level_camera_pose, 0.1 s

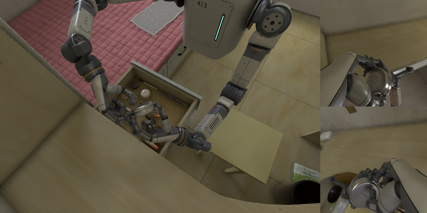R -103 425 185, 84 52 -14, -33 29 -90, 8, tips 17 32 107, 17 65 109, 6 43 74, -10 40 66, -21 39 60. L -71 438 180, -45 -59 67, 79 9 61, 65, tips 15 -6 124, 23 -86 126, 5 -87 125, -10 -43 55, -22 -42 51. Camera 1398, -5 91 41, 100 6 0
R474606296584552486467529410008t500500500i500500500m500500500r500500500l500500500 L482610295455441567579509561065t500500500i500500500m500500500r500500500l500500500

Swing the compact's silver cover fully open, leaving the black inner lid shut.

R474606297585552486468529410004t500500499i501491496r500500499 L482610294454441566578508562051t503460493i498519498m500520496
